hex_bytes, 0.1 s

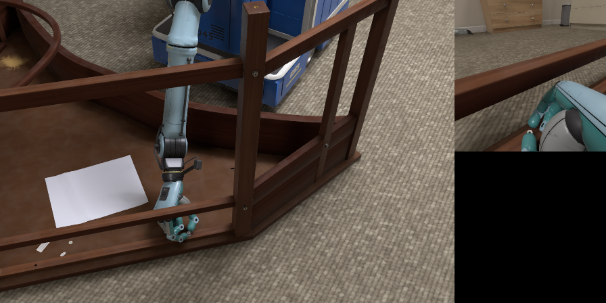R -83 1244 855, 48 81 -33, -57 -1 -82, 3, tips 21 41 128, 21 71 130, 8 52 88, -12 48 78, -26 47 70. Camera 1287, 2 72 69, 100 -2 0

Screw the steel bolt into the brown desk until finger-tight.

80180080080980A800F98800800800800800800800800800800800800800800800
